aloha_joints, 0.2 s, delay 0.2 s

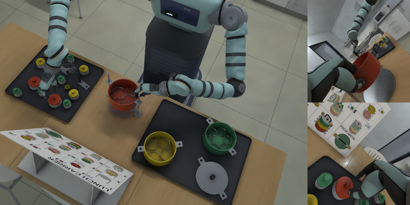R joints 94 71 -87 79 -126 57 -142, 694 -354 78, 0 0 -100, 98 -21 0, 17, tips 13 19 104, 13 60 105, 5 37 62. L joints 54 36 -32 108 80 -58 7, 540 -9 90, 17 -43 -89, -39 80 -46, 0, tips 13 -36 102, 18 -46 104, 5 -47 104. Torso joints 136. Base. Camera 1118 222 1125, -48 -13 -87, -40 91 8
[0.936, 0.633, -0.564, 1.891, 1.402, -1.011, 0.119, 0.00, 0.013, -0.036, 0.102, 0.018, -0.046, 0.104, 0.005, -0.047, 0.104, 1.645, 1.240, -1.513, 1.371, -2.192, 0.994, -2.471, 0.21, 0.013, 0.019, 0.104, 0.013, 0.060, 0.105, 0.005, 0.037, 0.062, 0.136, 0.000, 0.000, 0.000]

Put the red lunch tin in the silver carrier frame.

[0.843, 0.584, -0.580, 1.826, 1.367, -0.931, -0.034, 0.00, 0.014, -0.058, 0.091, 0.016, -0.029, 0.094, 0.004, -0.037, 0.098, 1.644, 1.239, -1.514, 1.371, -2.192, 0.993, -2.470, 0.21, 0.012, 0.019, 0.105, 0.012, 0.060, 0.105, 0.005, 0.037, 0.062, 0.136, 0.000, 0.000, 0.000]
